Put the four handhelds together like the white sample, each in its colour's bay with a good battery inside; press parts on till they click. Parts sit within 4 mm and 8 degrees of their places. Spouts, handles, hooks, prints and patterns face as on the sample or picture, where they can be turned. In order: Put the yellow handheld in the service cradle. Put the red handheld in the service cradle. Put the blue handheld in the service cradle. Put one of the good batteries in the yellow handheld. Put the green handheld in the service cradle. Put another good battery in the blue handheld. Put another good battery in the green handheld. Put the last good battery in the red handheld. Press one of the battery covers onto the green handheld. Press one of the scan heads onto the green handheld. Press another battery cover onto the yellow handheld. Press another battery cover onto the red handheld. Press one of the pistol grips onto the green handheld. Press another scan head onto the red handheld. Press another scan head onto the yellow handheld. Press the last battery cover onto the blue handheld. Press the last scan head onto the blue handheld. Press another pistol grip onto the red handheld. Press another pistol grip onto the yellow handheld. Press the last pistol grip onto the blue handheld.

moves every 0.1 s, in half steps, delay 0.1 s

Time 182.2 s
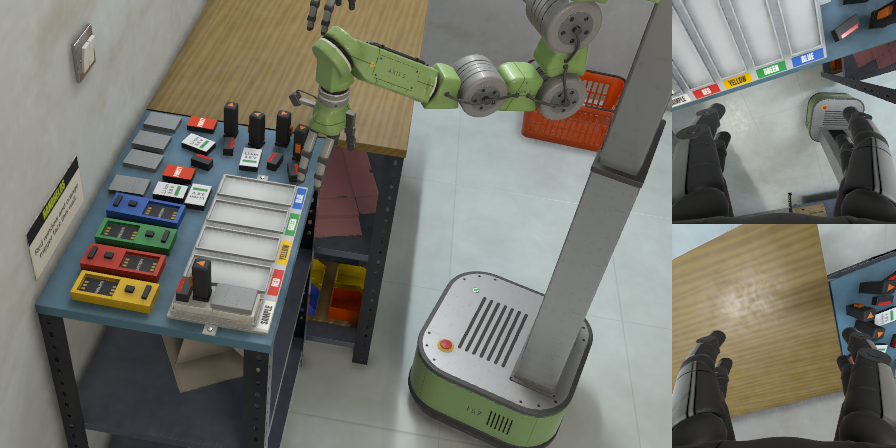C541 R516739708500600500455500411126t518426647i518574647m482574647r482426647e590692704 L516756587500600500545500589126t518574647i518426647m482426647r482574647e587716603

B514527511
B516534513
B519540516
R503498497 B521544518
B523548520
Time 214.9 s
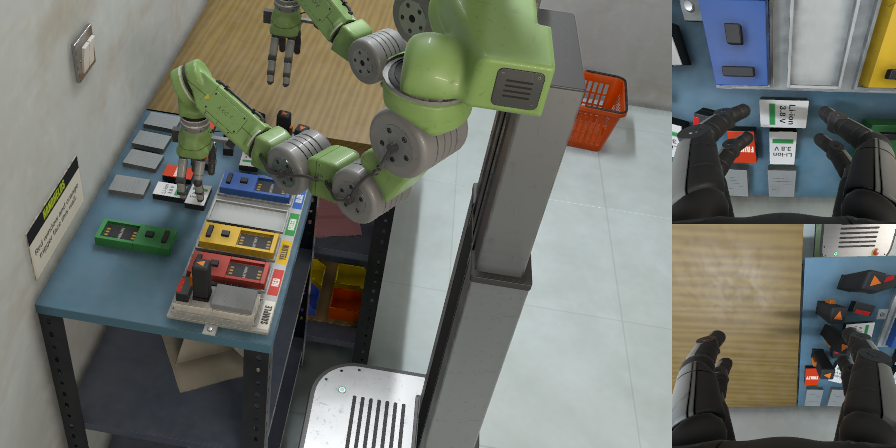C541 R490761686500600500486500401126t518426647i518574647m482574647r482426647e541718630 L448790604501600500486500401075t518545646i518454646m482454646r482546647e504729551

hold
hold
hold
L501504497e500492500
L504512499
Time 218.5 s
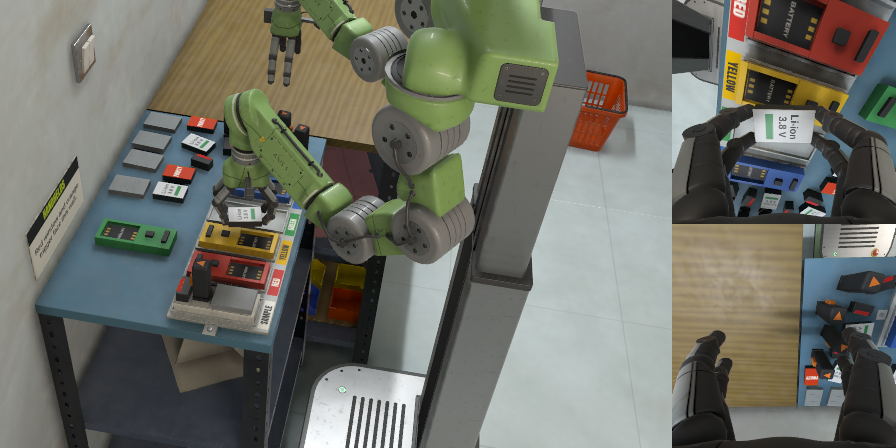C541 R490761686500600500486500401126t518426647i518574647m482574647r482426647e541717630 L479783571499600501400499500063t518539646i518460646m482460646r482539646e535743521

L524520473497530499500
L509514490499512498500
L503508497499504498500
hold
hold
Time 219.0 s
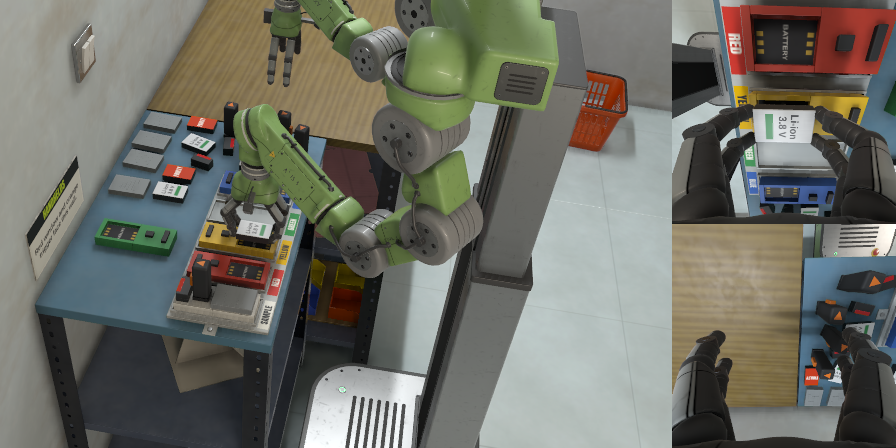C541 R490761686500600500486500401126t518426647i518574647m482574647r482426647e541717630 L482787568500600500401500514063t518539646i518460646m482460646r482539646e538746518

hold
L503506497
L501514497
L501516497
L501514497
L501510497
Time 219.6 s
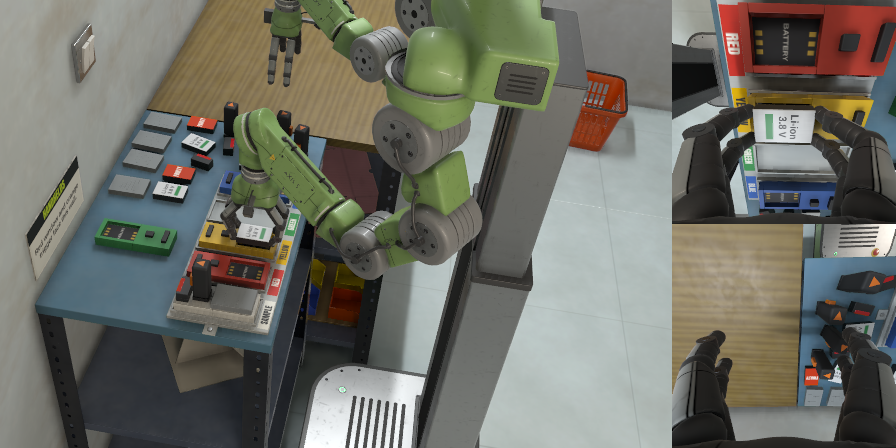C541 R490761686500600500486500401126t518426647i518574647m482574647r482426647e541717630 L482789567500600500401500514063t518539646i518460646m482460646r482539646e538747518

L501506497
L502504499
L503506497
hold
L503504497500502500500
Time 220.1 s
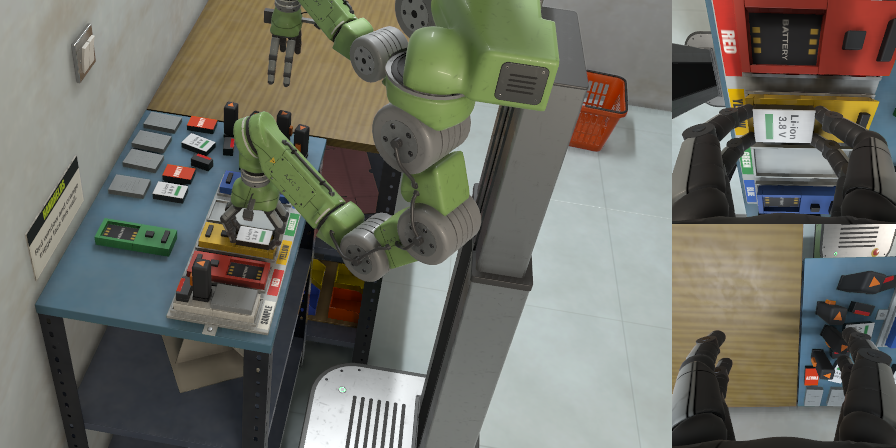C541 R490761686500600500486500401126t518426647i518574647m482574647r482426647e541717630 L482791567500600500401500514063t518539646i518460646m482460646r482539646e538747518

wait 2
L503502497t500486498i500520497m500520497r500480497
L503500497t500495500i500507500m500507500r500493500
Lt500501500i500499500m500499500r500501500
Lt500501500i500499500m500499500r500501500
Lt500502500i500498500m500499500r500502500
L501498497t500502500i500498500m500498500r500502500
L501490497t500505500i500495500m500495500r500505500
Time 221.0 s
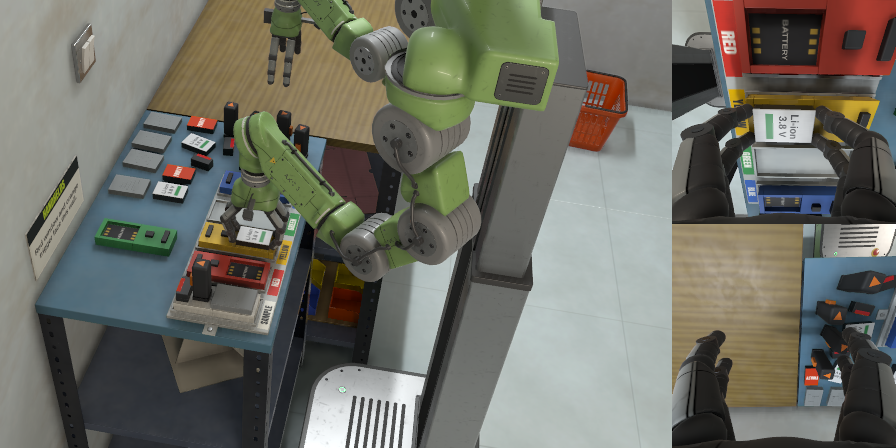C541 R490761686500600500486500401126t518426647i518574647m482574647r482426647e541717630 L482791567500600500401500515068t518542646i518458646m482458646r482542646e538747518

L503482497t500504500m500495500r500505500
L512478497i500497500m500497500r500503500
L525480497
L543488494
L552496490
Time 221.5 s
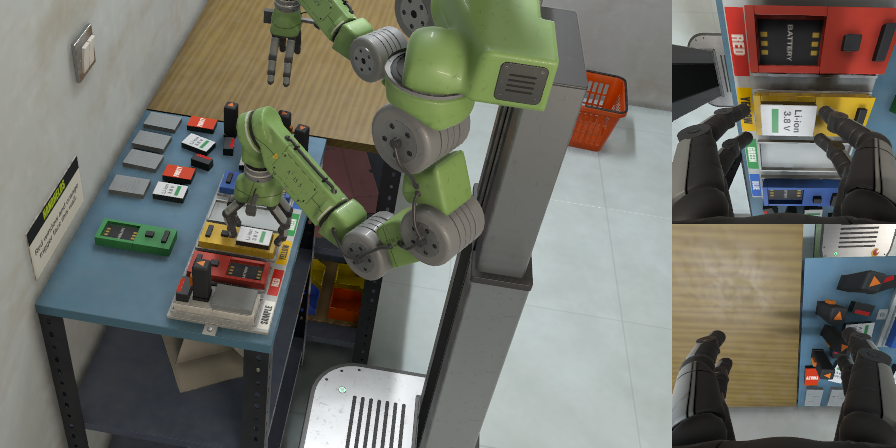C541 R490761686500600500486500401126t518426647i518574647m482574647r482426647e541717630 L486787567500600500401500515076t518546646i518454647m482454647r482546647e541746516

L546504490
L530510494
L516520496
L506526498
L503530497
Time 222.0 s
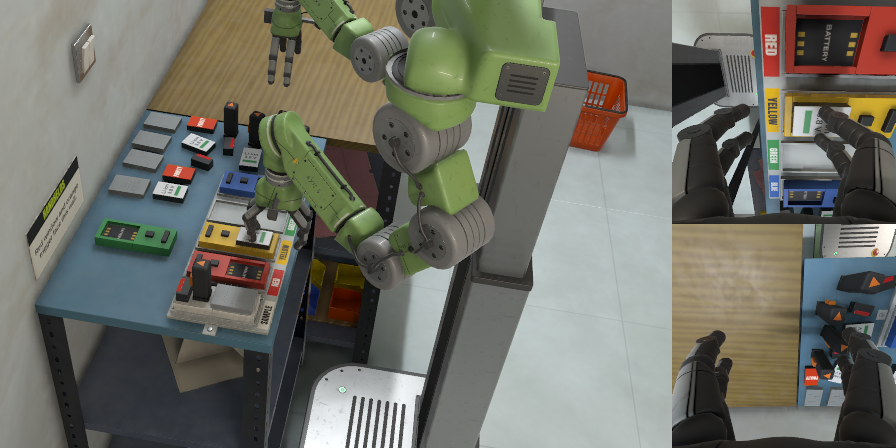C541 R490761686500600500486500401126t518426647i518574647m482574647r482426647e540717630 L494789566499600500401499515076t518546646i518454647m482454647r482546646e546747512

L507534495499500498500
L507534495
L504530494t500500501r500501502
L503516497t500499501
L501500497r500500503
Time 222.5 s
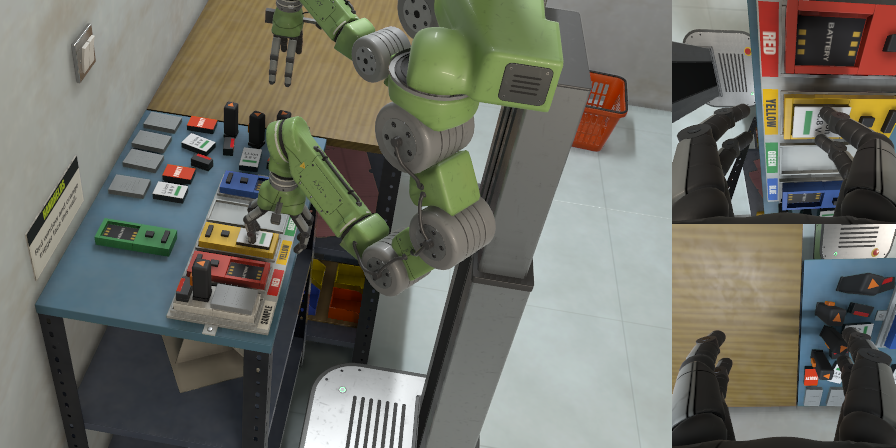C541 R491761685500600500486500401126t518426647i518574647m482574647r482426647e541717630 L494790566495600502401494514078t518547646i518454647m482454647r482547645e547748510

L499488498t500498501
L499480498
L500482500
Lt500500499r500499499
hold
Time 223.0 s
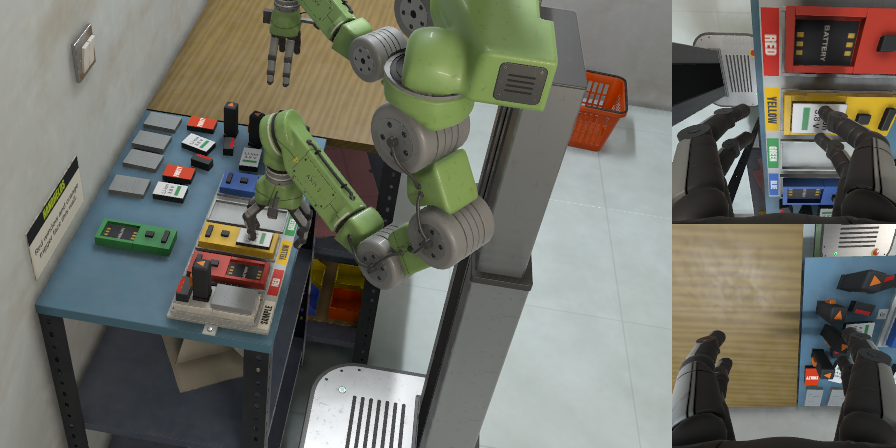C541 R490761686500600500486500401126t518426647i518574647m482574647r482426647e541717630 L493787566499600500401499515076t518546647i518454647m482454647r482547648e545745512

Lr500500499
Rt500503500i500497500m500497500r500503500 L501498497
R498500494500496500500t500508500i500492500m500492500r500508500e498512501 L501494497
R494502485500492500500t500512500i500488500m500488500r500512500e499516496 L499486496
R485504467500478500500t500510500i500489500m500489500r500511500 L490468491
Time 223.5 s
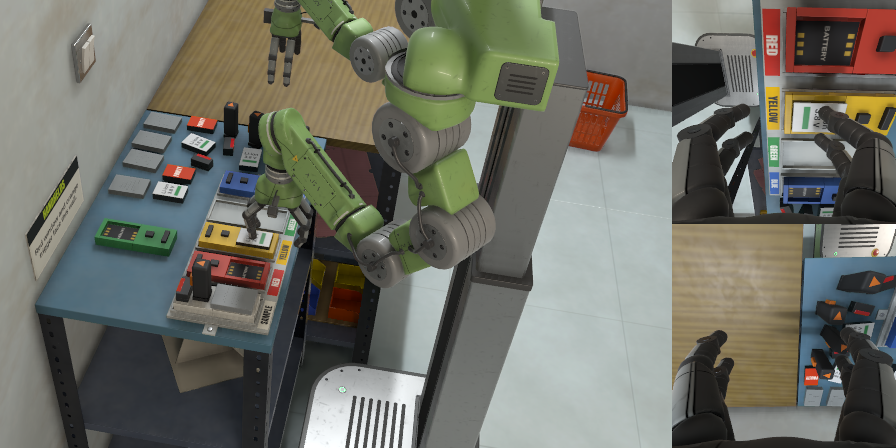C541 R490761685500600500488500401119t518432647i518568647m482568647r482432647e540719630 L494786566500600500401500515076t518546646i518454647m482454647r482546647e545745512

R474506450501464502500t500508500i500489500m500489500r500511500e497520482 L479448485500498500500
R457512427501446502500t500506500i500489500m500489500r500511500e493536477 L452440467500496500500
R446516408500430500500t500505500i500489500m500489500r500511500 L425438453500494500500
R438520394500418500500t500506500i500489500m500489500r500511500e489520468 L403450440500492500500
R435520386498414501500t500507500i500490500m500490500r500510500 L395460432500492500500
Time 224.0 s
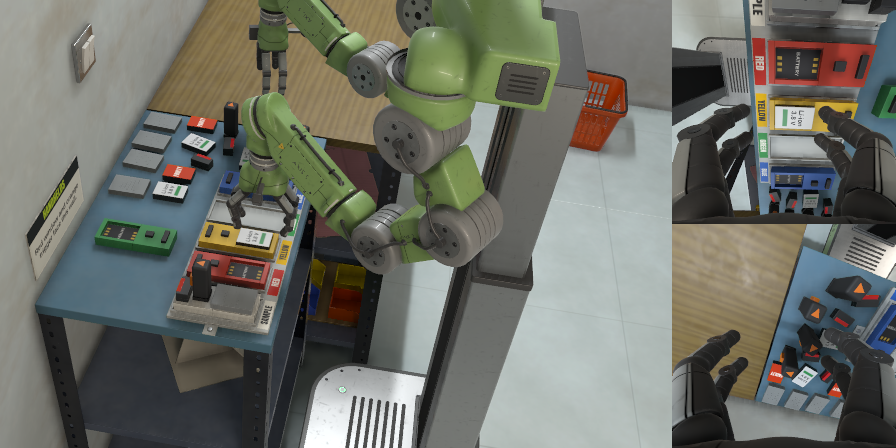C541 R480764668500600500533500406089t518445647i518550647m482550647r482450647e539725623 L481773558500600500401500512076t518546646i518454647m482454647r482546647e538736516

R434522384498412501500t500508500i500496500m500496500r500504500 L396470423500492500500
R432520385500412500500t500508500i500496500m500496500r500504500 L401474415499490503500
R434520384500412500500t500501500i500499500m500499500r500501500 L410476405499490503500
R434520384499412503500t500504500i500487499m500487499r500513499 L420478397499490503500
R434520384499412503500t500500499i500499500m500499500r500501500 L435478388499490503500
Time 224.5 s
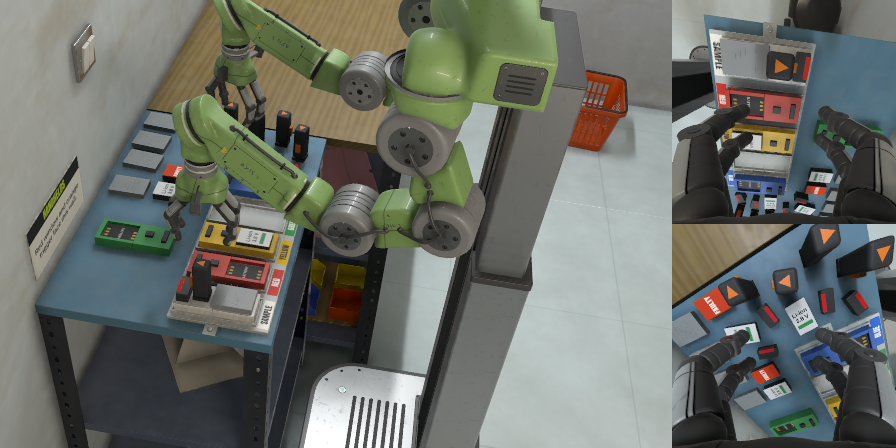C541 R462770638501600501591499458073t518453647i518543647m482543647r482457647e532726616 L455765537501600501400501503076t518546646i518454647m482454647r482546647e523730516

R433520387498412501500t500504500 L451480379499490503500
R432520385498412501500t500503500i500505500m500505500 L470480372499490503500
R433520387499412503500 L484482370498490501500
R433520387499412503500 L501484368498490501500
R431520388499414503500e463494478 L510484369498490501500e500482463
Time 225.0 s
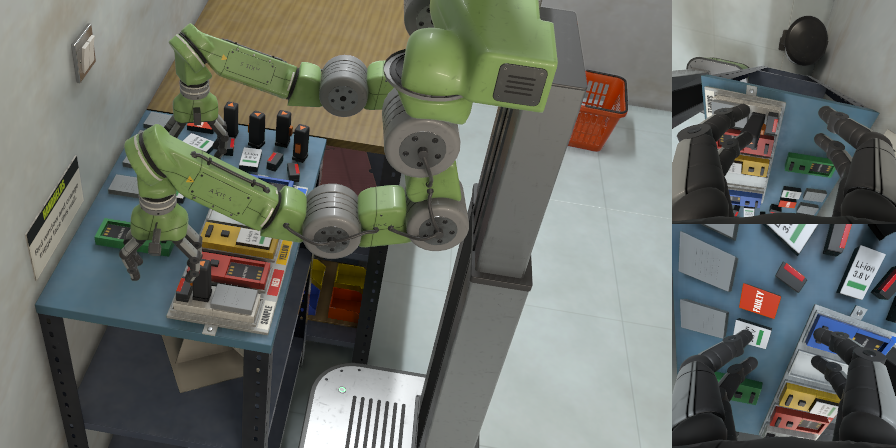C541 R444776608501600501593499536067t518458647i518542647m482542647r482459647e518724607 L445761505500600501400501494076t518546646i518454647m482454647r482546647e517725507

R431520388497414503500e430478455 L519488371498492501500
R432522390498414501500 L521494381498492501500
R433522393498416501500 L519502402498494501500e497502471
R440524404497424503500 L517510429498494501500e502498478
R452526424497440503500 L511512459
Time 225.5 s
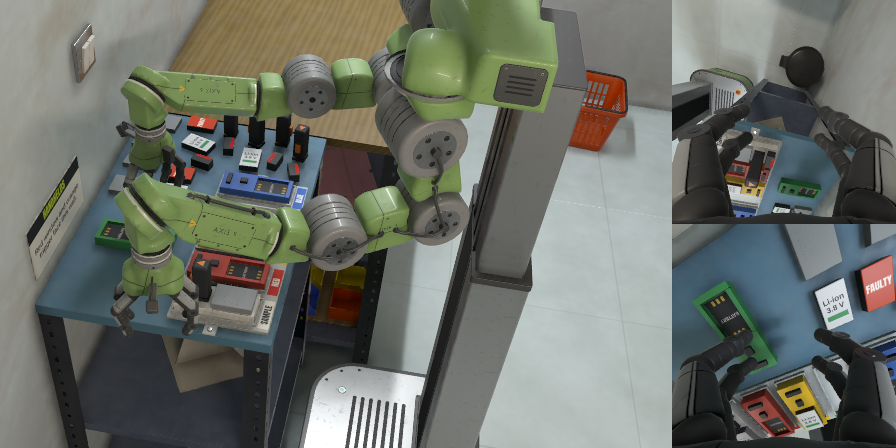C541 R426783579501600501541499591067t518458647i518542647m482542647r482458647e500716594 L450760474500600501401500487076t518546646i518454647m482454647r482546647e518723499

R468524448499456503500 L507506484
R482516473499476503500 L504502499
R492510490497490503500
L504498505
R501500504
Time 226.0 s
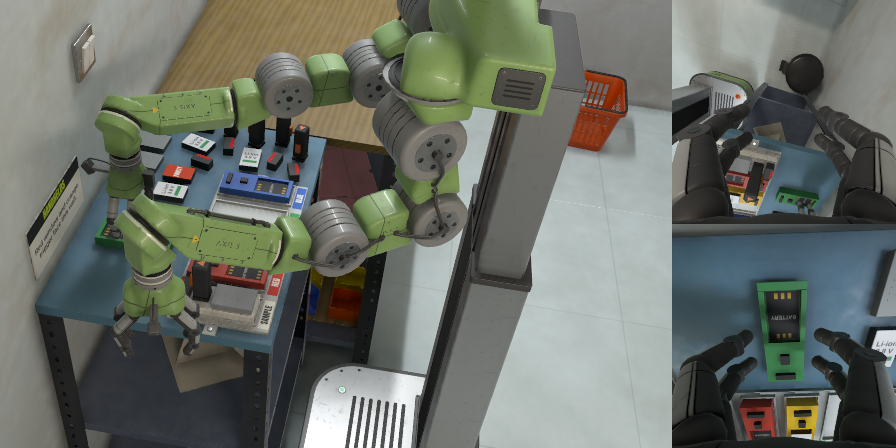C541 R420788568500600500514500599067t518458647i518542647m482542647r482458647e494713589 L450762470500600500401500486076t518546646i518454647m482454647r482546647e518724498

hold
hold
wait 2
R504498505
R505498507 L504496505
hold
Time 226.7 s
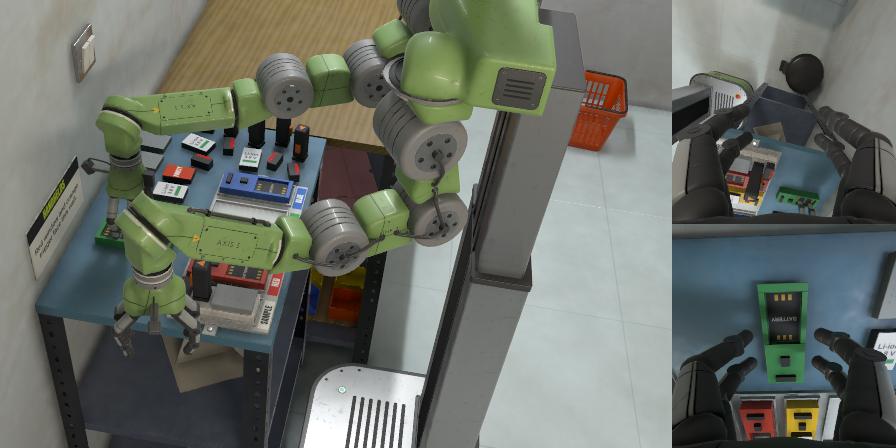C541 R420788569500600500515500599067t518458647i518542647m482542647r482458647e494714590 L450761471500600500401500486076t518546646i518454647m482454647r482546647e518724498

hold
hold
R503506501500498500500
R502514499
R502526499
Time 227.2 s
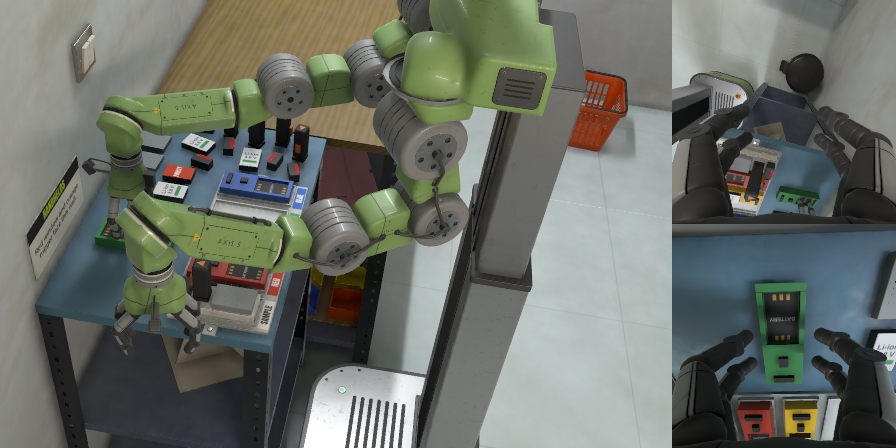C541 R420790569500600500514500599067t518458647i518542647m482542647r482458647e494714590 L451761471500600500401500486076t518546646i518454647m482454647r482546647e518724498

R504536500
R505532502
R503518503
R503506503
R503502501
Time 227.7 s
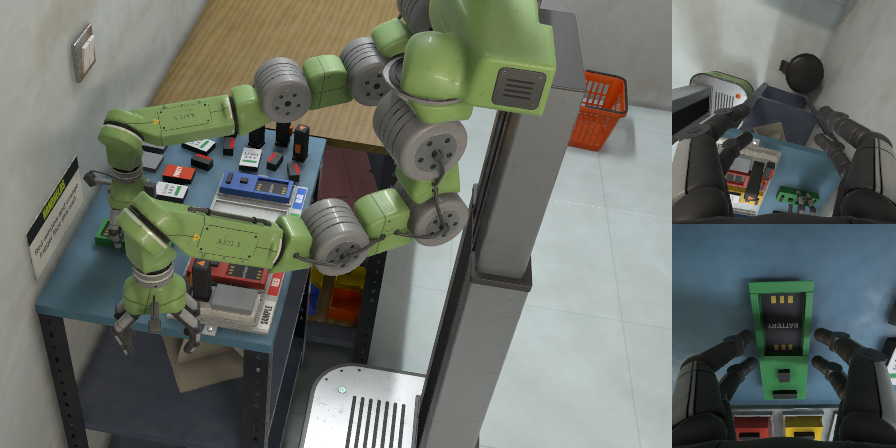C541 R420796569500600500514500599067t518458647i518542647m482542647r482458647e493716589 L450761471500600500401500486076t518546646i518454647m482454647r482546647e518724498

hold
hold
R503500503t500503500i500497500m500497500r500503500
Rt500508500i500492500m500492500r500508500
R503500503t500501500i500498500m500498500r500502500
Rt500507499i500489499m500489499r500511499
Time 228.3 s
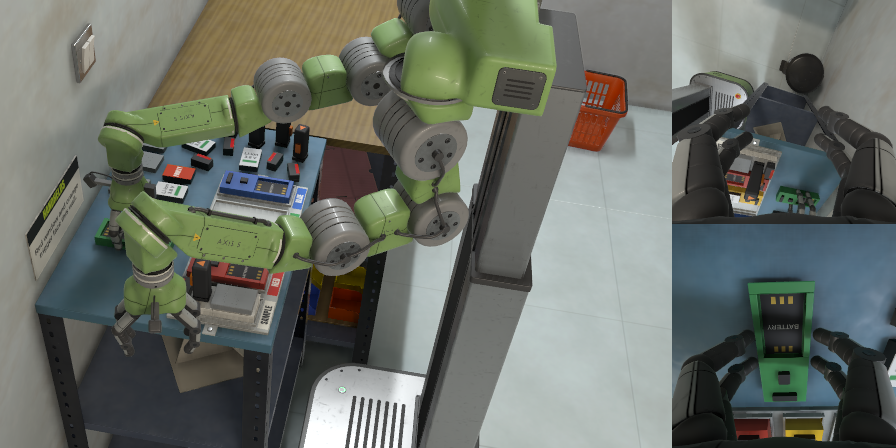C541 R420796569500600500514500599059t518463647i518538647m482538647r482462647e493716589 L451761471500600500401500486076t518546646i518454647m482454647r482546647e518724498

Rt500515497i500478495m500478495r500522495
Rt500524494i500466490m500466490r500534490
Rt500523494r500534489
hold
R504492500i500468490m500468490
R507484501500504500500
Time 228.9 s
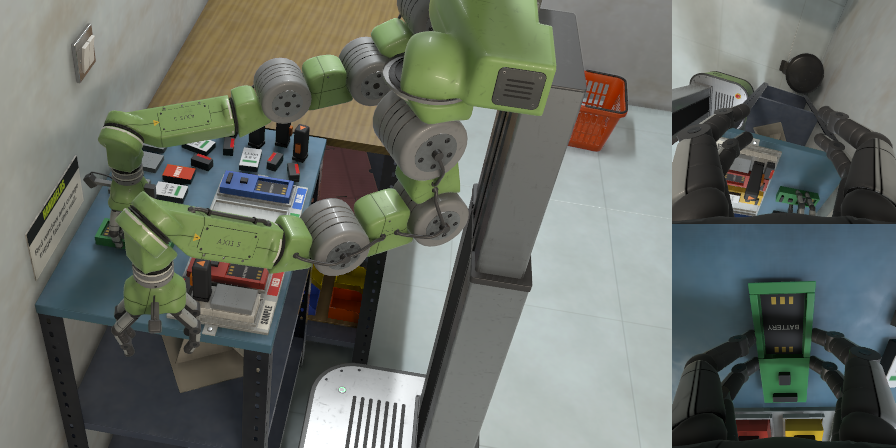C541 R420796569500600500514500599054t518465646i518535646m482535646r482465646e493716589 L450761471500600500401500486076t518546646i518454647m482454647r482546647e518724498

R516468507500518500500
R527456513500538500500
R546454518500566500500 L503498503
R564460524500592500500e559540519
R573470527500606500500e567548521
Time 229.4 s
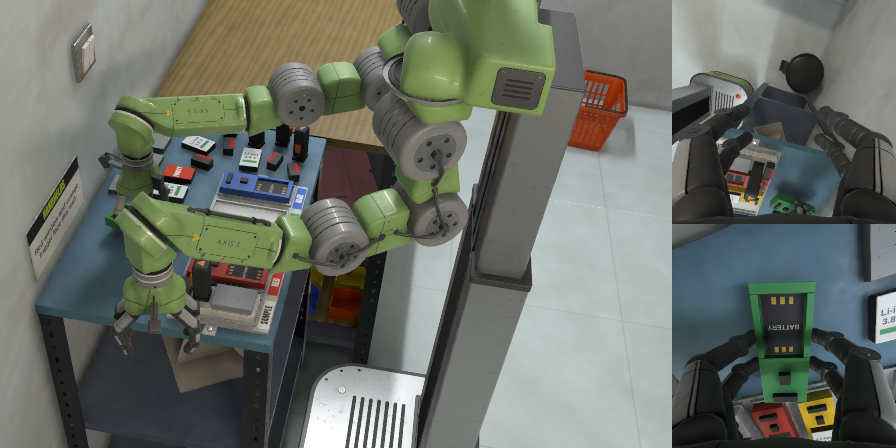C541 R428787572499600500556501583054t518465646i518535646m482535646r482465646e504722593 L450761471500600500401500486076t518546646i518454647m482454647r482546647e518724498

R574478528499610498500
R574484528499612498500
R574484528501614497500
R574486528501614497500
R574486528499614498500
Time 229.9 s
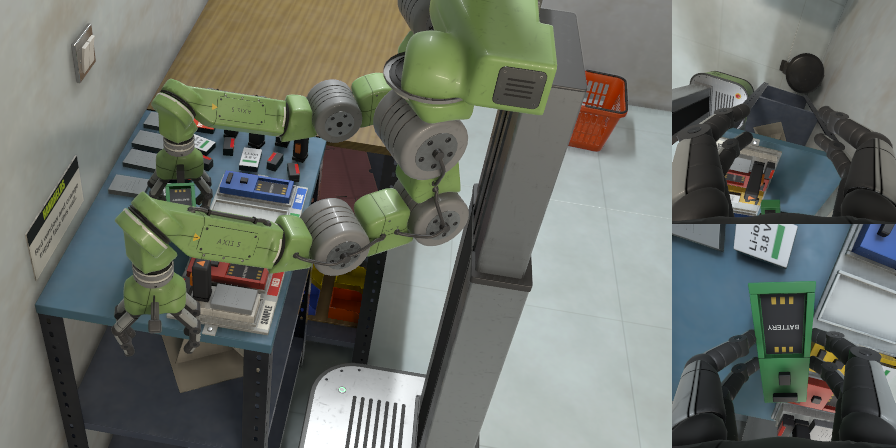C541 R447783579499600500600501498054t518465646i518535646m482535646r482465646e522733598 L450761471500600500401500486076t518546646i518454647m482454647r482546647e518724498

R575488530499614498500
R575488530499614498500
R574490528499614498500
R573494527499612498500
R573502527499610498500e562516516
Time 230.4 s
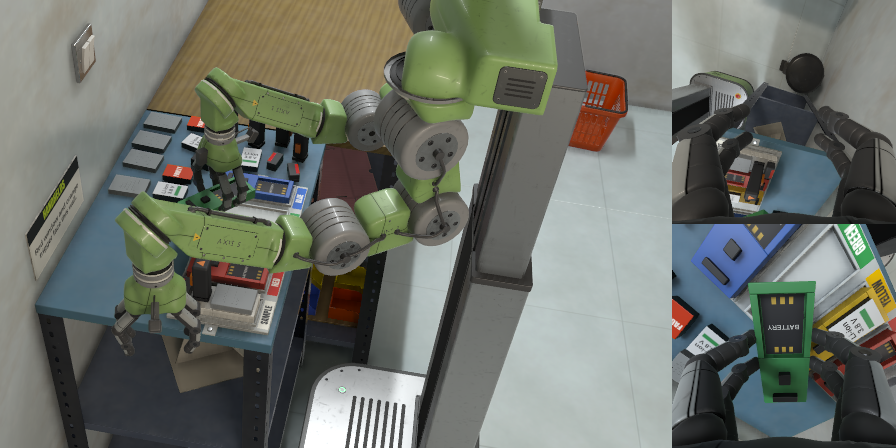C541 R466780586499600500551500414054t518465646i518535646m482535646r482465646e539740603 L451761471500600500401500486076t518546646i518454647m482454647r482546647e518724498

R571514527499606498500e562516516
R557530523501584497500
R541540516501560497500
R521534509499532498500
R509520505499512498500
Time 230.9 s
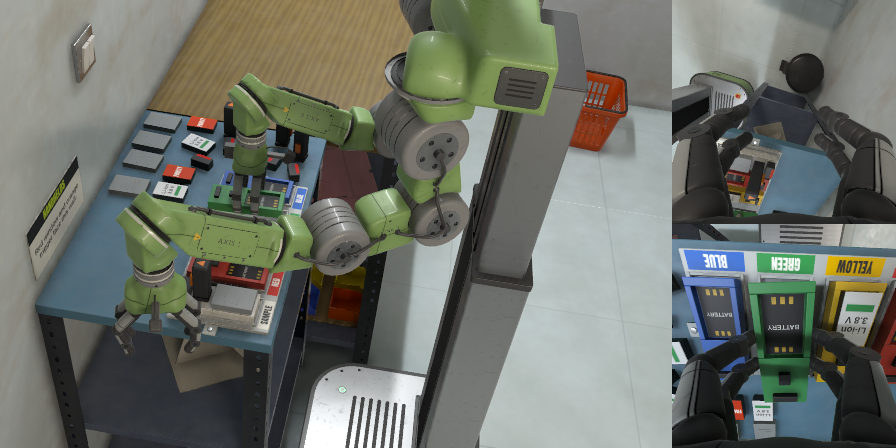C541 R478787591500600500487500401054t518465646i518535646m482535646r482465646e551746606 L451761471500600500401500486076t518546646i518454647m482454647r482546647e518724498

R503508501
hold
R503498501501500502500
hold
hold
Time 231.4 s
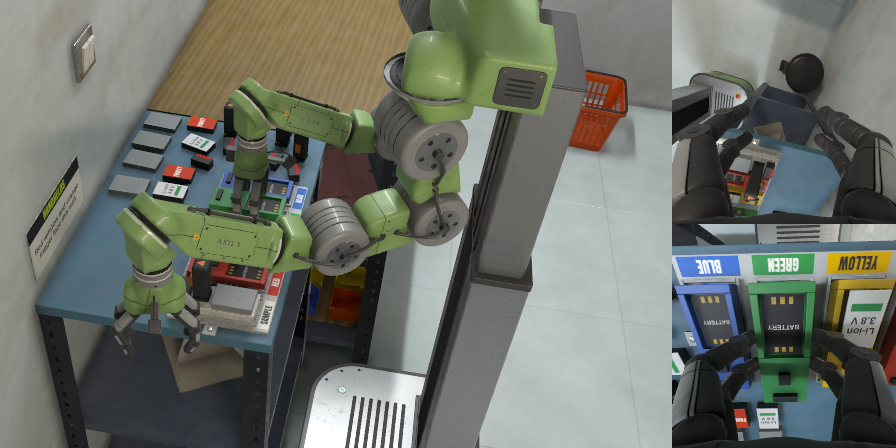C541 R478789591500600500486500401054t518465646i518535646m482535646r482465646e551747606 L450761471500600500401500486076t518546646i518454647m482454647r482546647e518724498

hold
hold
R502500499
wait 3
R502506499
R504514499
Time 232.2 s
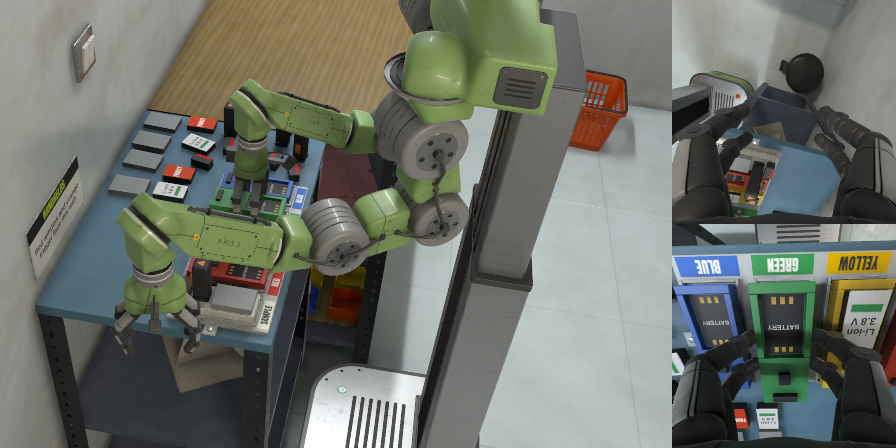C541 R478789591500600500486500401054t518465646i518535646m482535646r482465646e551747606 L451761471500600500401500486076t518546646i518454647m482454647r482546647e518724498

R504516499
R503514501
R501512502
R503510501
R503508501
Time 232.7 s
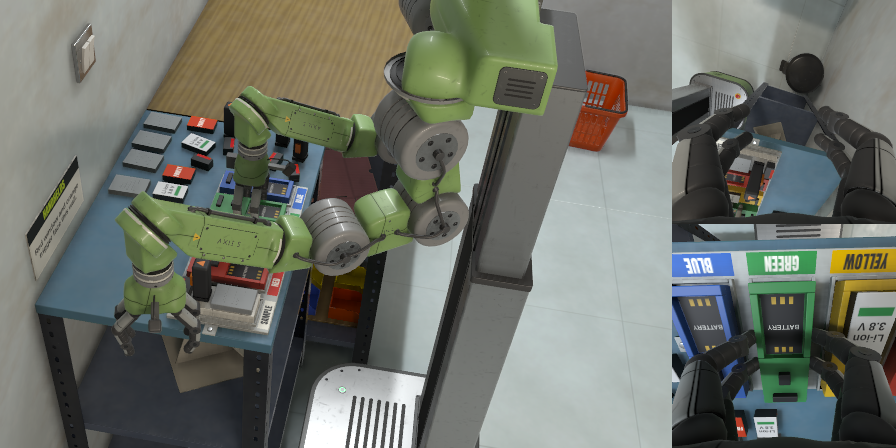C541 R478793590500600500486500401054t518465646i518535646m482535646r482465646e552749606 L450761471500600500401500486076t518546646i518454647m482454647r482546647e518724498

R503510501
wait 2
Rt500517496i500475494m500475494r500525494
R503500501t500506499i500491499m500491499r500509499
R503498501t500499500i500501500m500501500r500499500
Rt500499500i500501500m500501500r500499500
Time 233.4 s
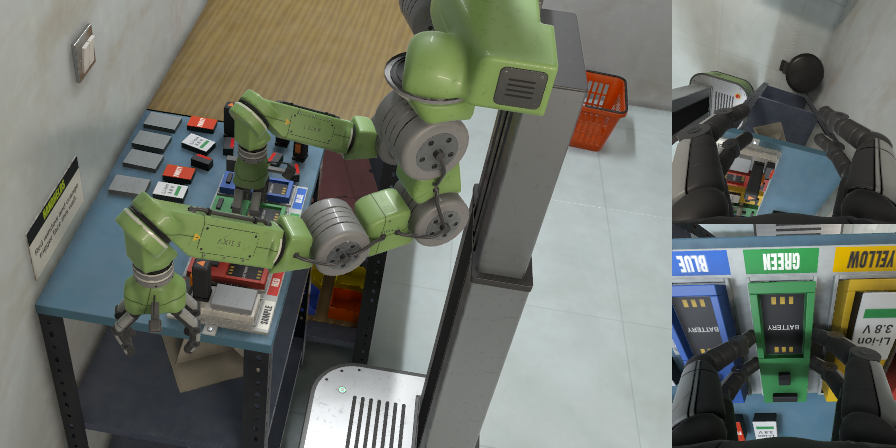C541 R479795590500600500486500401057t518463646i518537646m482537647r482463647e552750606 L450761471500600500401500486076t518546646i518454647m482454647r482546647e518724498

Rt500499500i500501500m500501500r500499500
Rt500498500i500502500m500502500r500498500
R501494502t500495500i500505500m500505500r500495500
R500488504t500495500i500505500m500505500
R496474512500502500500t500497500r500497500
R488464524500504500500i500501500m500501500
R471464551500508500500
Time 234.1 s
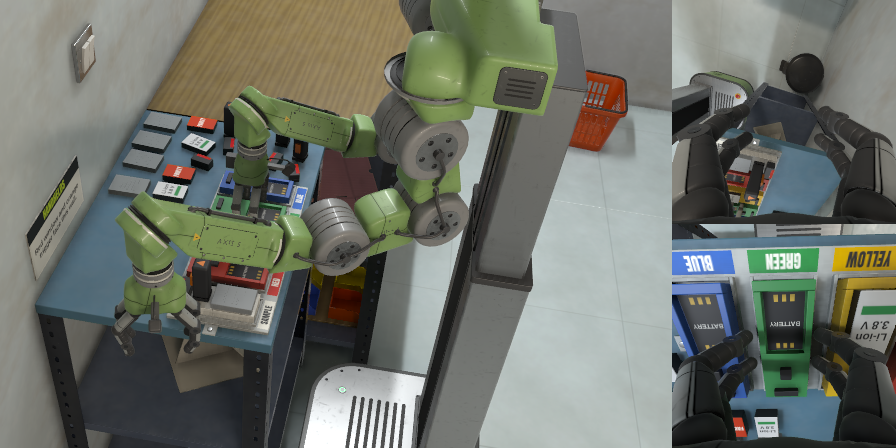C541 R478791592500600500485500401068t518458646i518542646m482542647r482458647e550748606 L451761471500600500401500486076t518546646i518454647m482454647r482546647e518724498

R455472576500510500500
R445482598500514500500
R439490606500516500500
R436496610500516500500
R435498610501514502500
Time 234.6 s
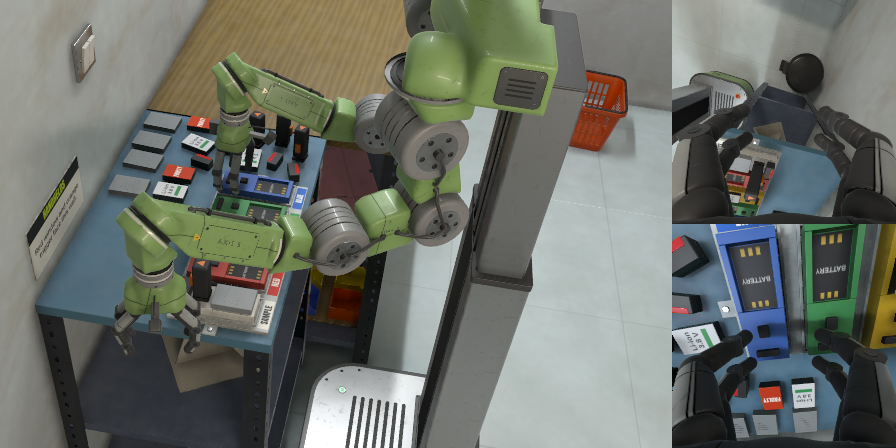C541 R464786614501600499474499403068t518458646i518542646m482542647r482458647e536744610 L450761471500600500401500486076t518546646i518454647m482454647r482546647e518724498

R435498612503514501500
R436498610503516501500
R438500607501516502500
R443506599501514502500
R453512581503512503500
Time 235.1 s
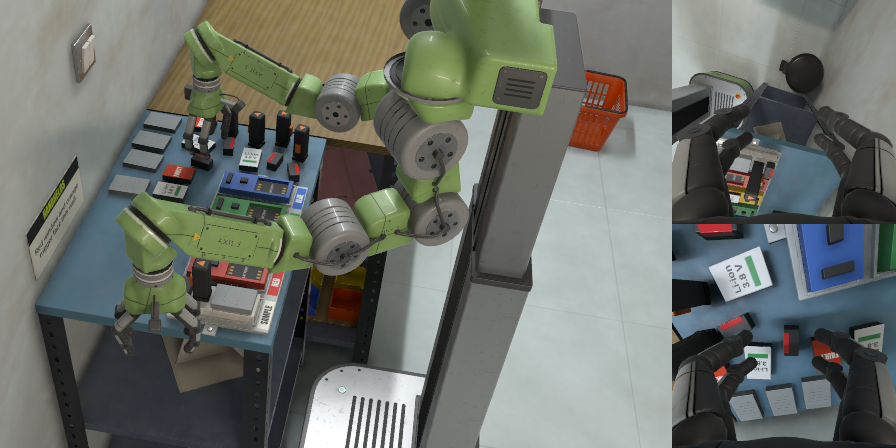C541 R447786642501600499461499408068t518458646i518542646m482542647r482458647e518738622 L450761471500600500401500486076t518546646i518454647m482454647r482546647e518724498

R467518557503508503500
R482516531
R494510511501502502500
R500504500
R502500499
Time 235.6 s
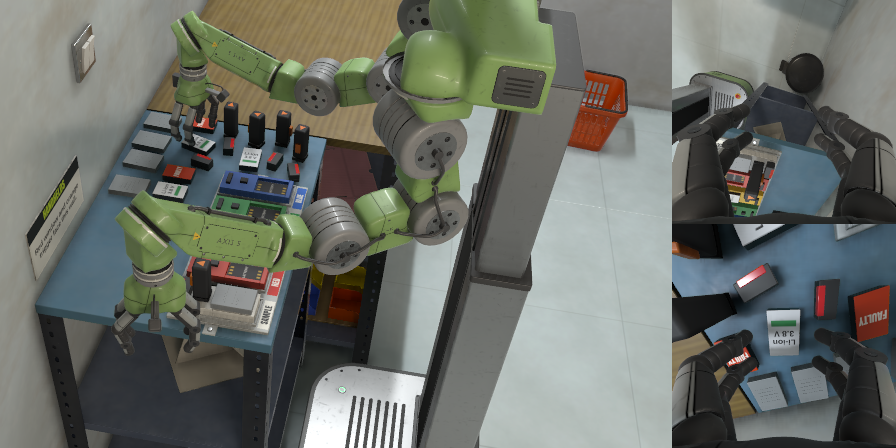C541 R441790653500600500457500410068t518458646i518542646m482542647r482458647e513737626 L450761471500600500401500486076t518546646i518454647m482454647r482546647e518724498

hold
hold
R502504499t500503500i500497500m500497500r500503500
R502508499t500505500i500495500m500495500r500505500
R502510499t500505500i500495500m500495500
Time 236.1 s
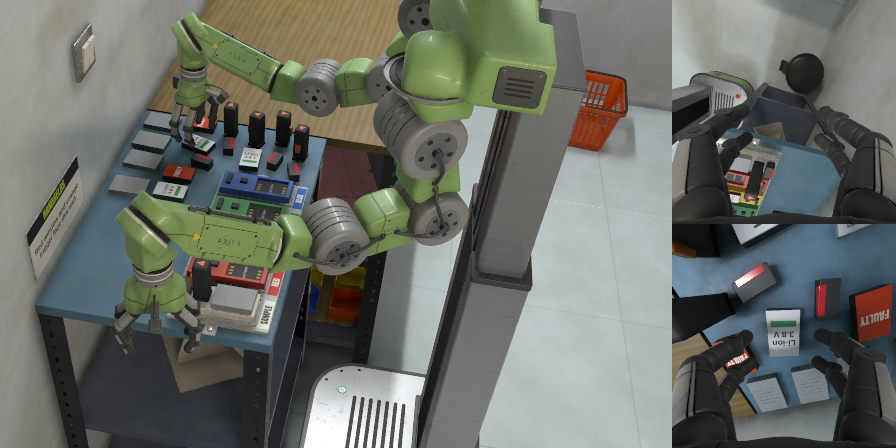C541 R441791653500600500457500410063t518460646i518540646m482540647r482460647e513737626 L450761471500600500401500486076t518546646i518454647m482454647r482546647e518724498

R502510499t500505500i500495500m500495500r500505500
R504512499t500505500i500495500m500495500r500505500
R504512500t500503500i500495500m500495500r500505500
R503516501t500511498i500484497m500484497r500516497
R503518501t500503499i500496499m500495499r500505499
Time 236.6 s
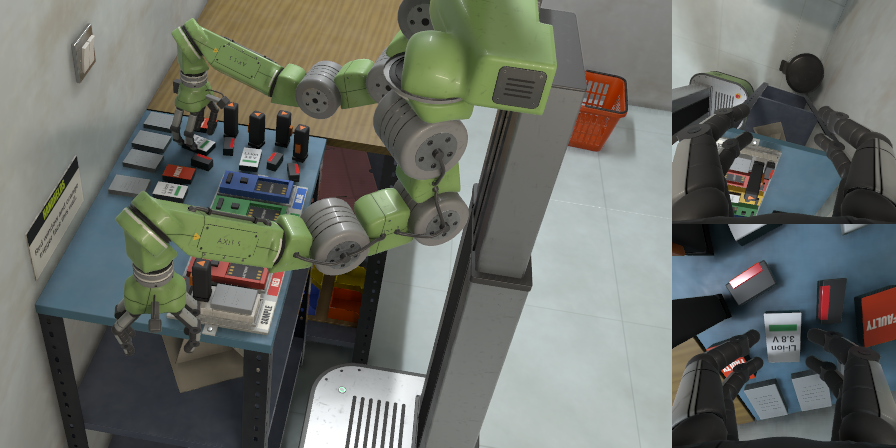C541 R441795653500600500457500410046t518468646i518530646m482530646r482470646e513738626 L451761471500600500401500486076t518546646i518454647m482454647r482546647e518724498

R502518499t500499500i500503500m500503500r500497500
R502512499i500507502m500508502
R504510499t500497501i500505501m500507501r500493501
Rm500502501r500498501
hold
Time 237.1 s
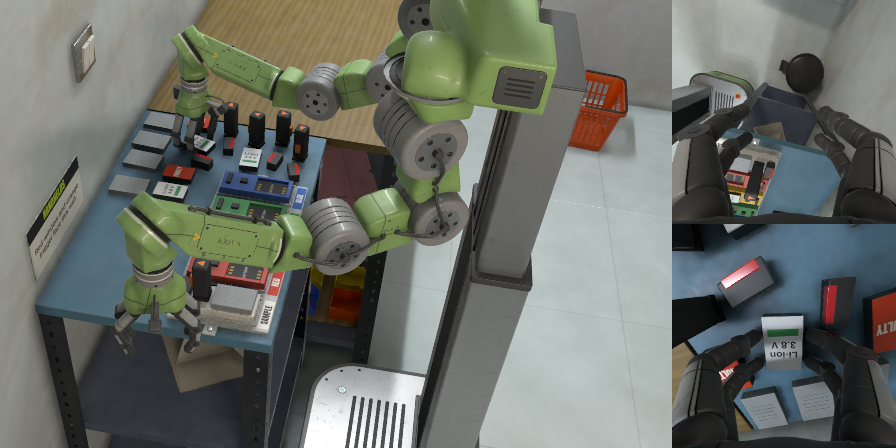C541 R441798653500600500457500410050t518467646i518533646m482533647r482467647e513739626 L450761471500600500401500486076t518546646i518454647m482454647r482546647e518724498

Rm500499500r500501500
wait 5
Rt500505500i500495500m500494500r500506500
R502500499t500511500i500489500m500489500r500511500
Rt500503499i500495499m500495499r500505499
Rt500508498i500488497m500487497r500513497
Rt500514495i500478493m500477492r500522492
Rt500518494i500475491m500473490r500526490
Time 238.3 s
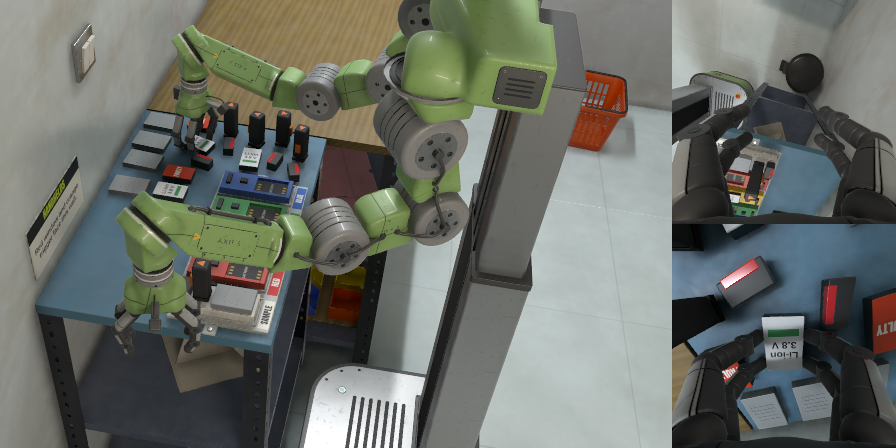C541 R441798652500600500457500410039t518472646i518527646m482527646r482473646e514739626 L451761471500600500401500486076t518546646i518454647m482454647r482546647e518724498

Rm500474491r500526491
Ri500476492r500525491
R503492501
R504482499
R506460489
R511444474500496500500
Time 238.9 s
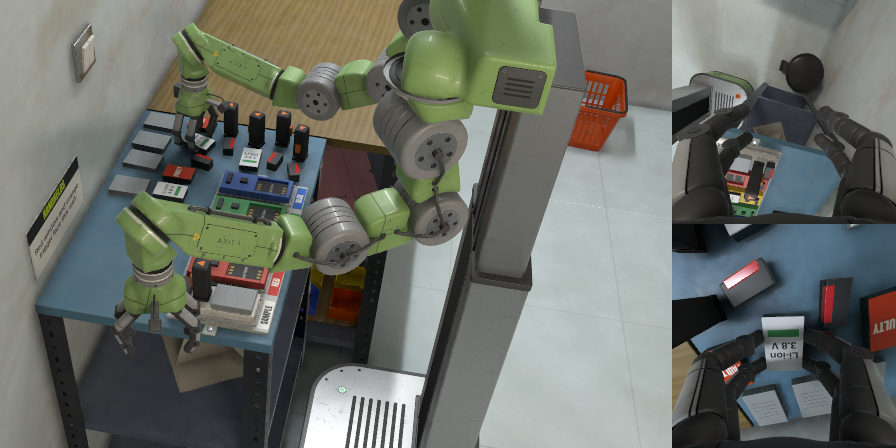C541 R441794652500600500457500410038t518473646i518527646m482527646r482473646e514739625 L450761471500600500401500486076t518546646i518454647m482454647r482546647e518724498

R521436444500492500500
R535444415500488500500
R554462392500484500500
R570478384499482498500
R590490392499480498500
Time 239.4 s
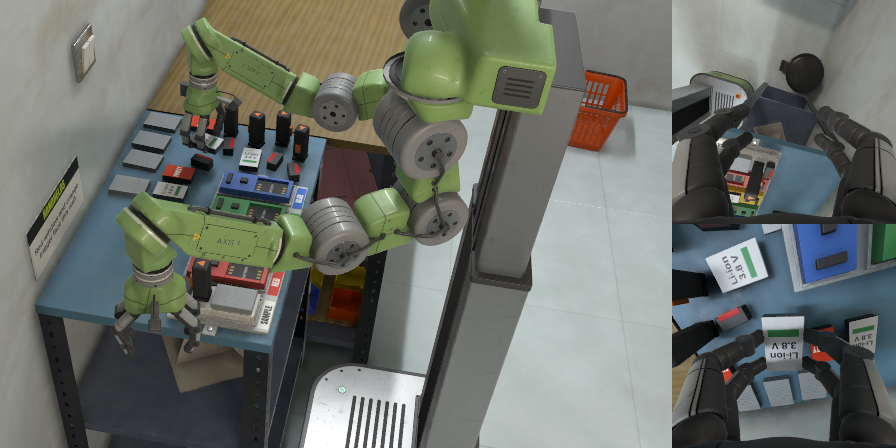C541 R452783630499600500467500406038t518473646i518527646m482527646r482473646e526741615 L451761471500600500401500486076t518546646i518454647m482454647r482546647e518724498

R608496409499480498500e604510463 Le497502499
R621502432499480498500
R625504452499482496500
R610514469499484496500
R582518480499488498500
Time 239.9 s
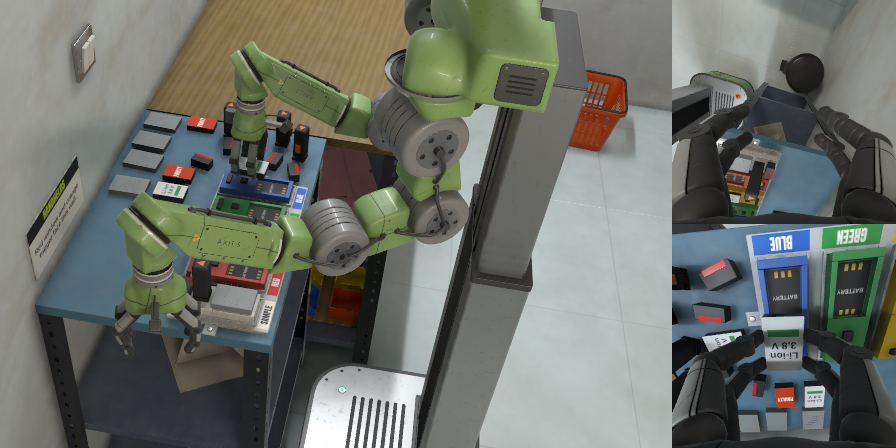C541 R480783613499600501483500401038t518473646i518527646m482527646r482473646e554744609 L451761471500600500401500486076t518546646i518454647m482454647r482546647e518724498

R548520489499494498500
R522516495
hold
hold
hold
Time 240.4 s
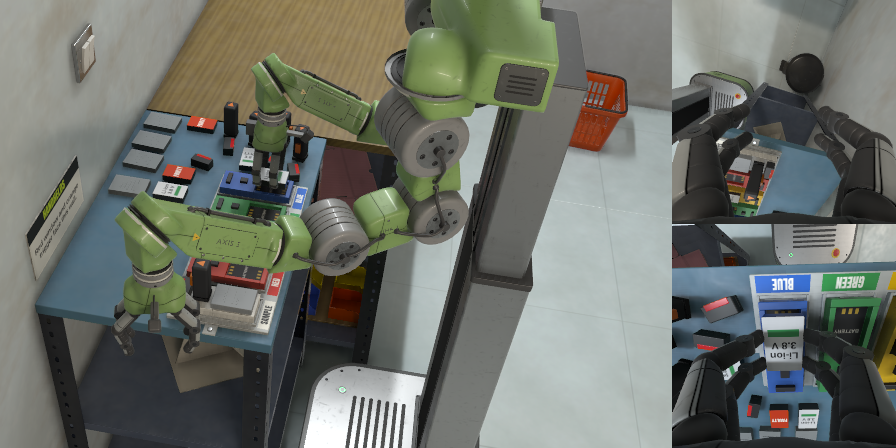C541 R486786612500600500486500401038t518473646i518527646m482527646r482473646e561745608 L450761471500600500401500486076t518546646i518454647m482454647r482546647e518724498

hold
hold
R503506501
R502514499
R502516499
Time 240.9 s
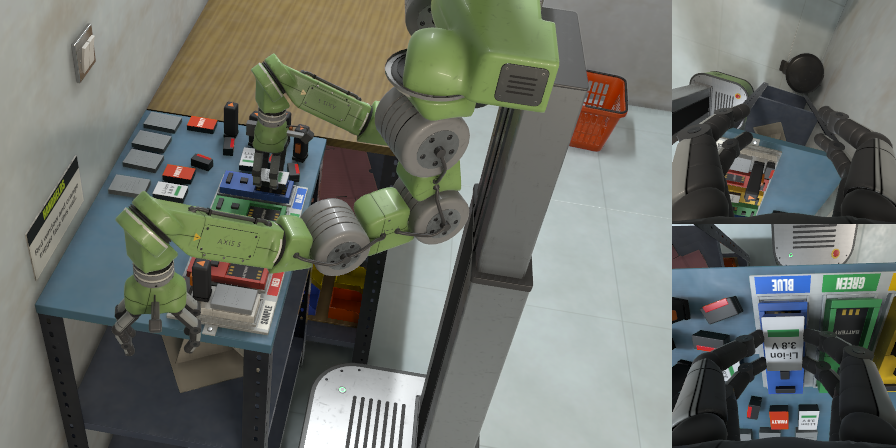C541 R487788612500600500486500401038t518473646i518527646m482527646r482473646e561746608 L451761471500600500401500486076t518546646i518454647m482454647r482546647e518724498

R503514501
R503510501
R501506502
R503506501
R503506501
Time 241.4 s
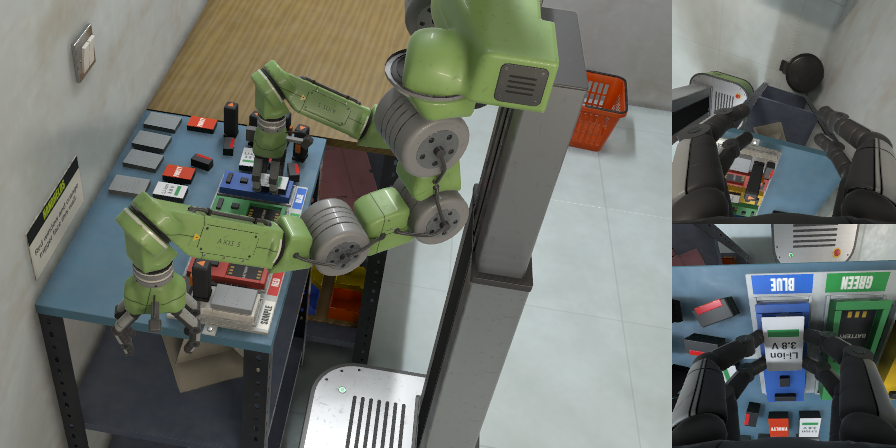C541 R487791612500600500486500401038t518473646i518527646m482527646r482473646e561748608 L451761471500600500401500486076t518546646i518454647m482454647r482546647e518724498

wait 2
Rt500512496i500482494m500481494r500519494
R503498501t500504499i500494499m500493499r500507499
Rt500499500i500501500m500501500r500499500
Rt500499500i500501500m500501500r500499500
Rt500499500i500502500m500502500r500499500
R502498499t500498500i500502500m500502500r500498500
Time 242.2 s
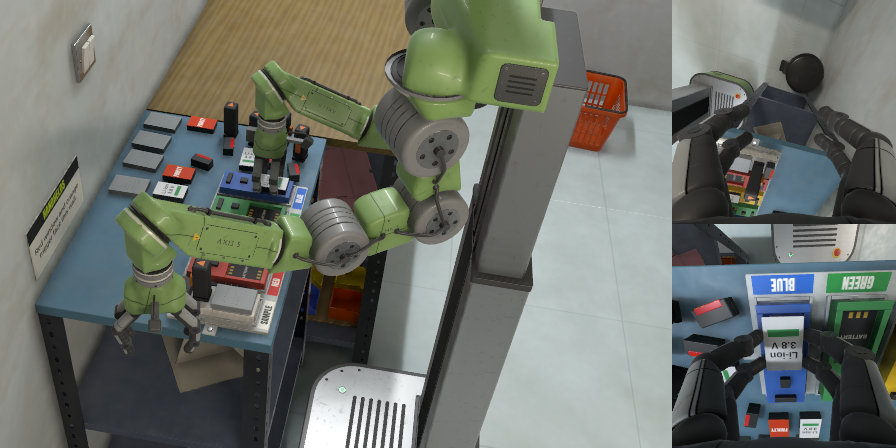C541 R487791612500600500486500401042t518471646i518529646m482529646r482471646e562748608 L450761471500600500401500486076t518546646i518454647m482454647r482546647e518724498

R502490499t500497500i500503500m500503500r500497500
R503482501i500502500
R504478509i500502500m500503500
R507480519i500502500r500499500
R512488530r500499500
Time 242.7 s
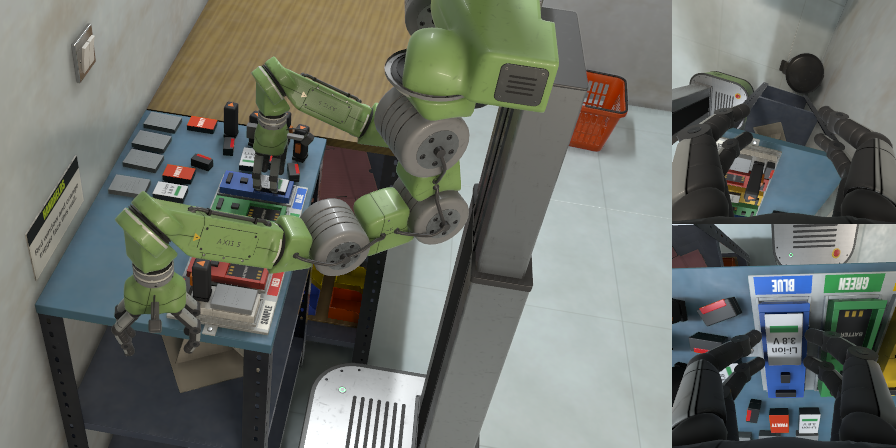C541 R487787613500600500486500401048t518468646i518532646m482532646r482468646e561746608 L451761471500600500401500486076t518546646i518454647m482454647r482546647e518724498

R515496537t500499500
R513504532r500499500
R508510520
R506520510
R506526504
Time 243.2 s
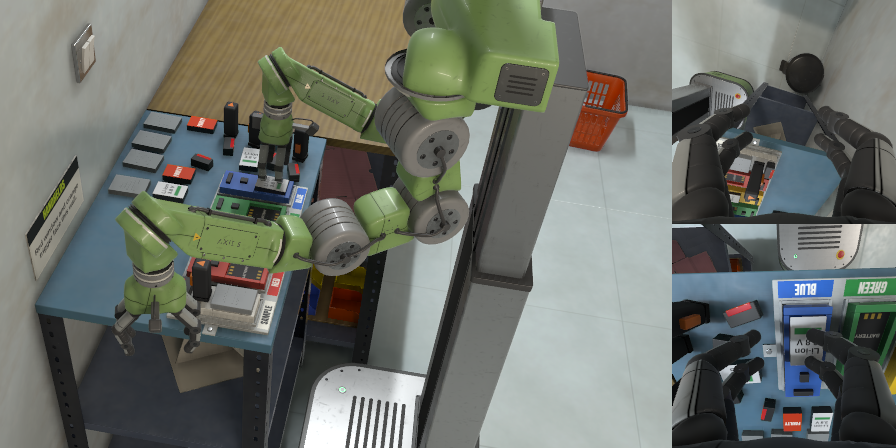C541 R489788620500600500486500401050t518467646i518533646m482533646r482467646e563746608 L451761471500600500401500486076t518546646i518454647m482454647r482546647e518724498

R504528500
R507534501i500501501m500501501
R506534504i500502502
R506530504503500497500t500500501i500503504m500504503
R504516505i500504504
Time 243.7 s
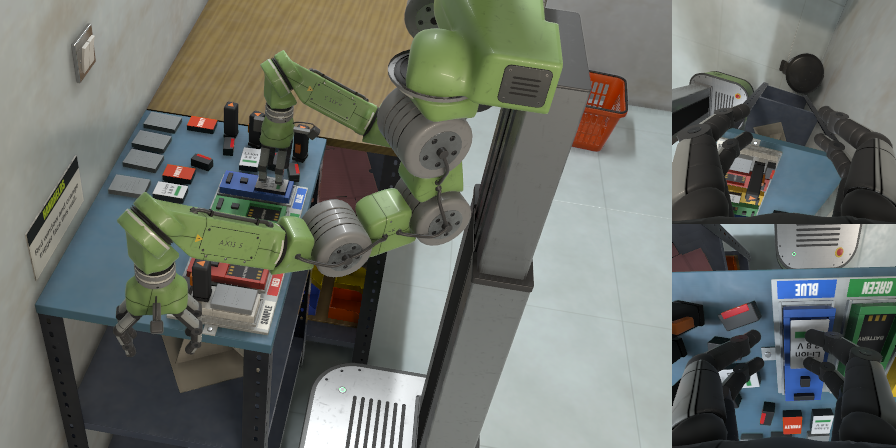C541 R489790619498600498486498401048t518467646i518531644m482531644r482467646e563747608 L451761470499600501401500486076t518546646i518454647m482454647r482546647e518724498

R502502506i500505505m500505504
R501490504i500505504m500506503
R503482501
R502484499i500503501m500502500
Ri500499499m500498499
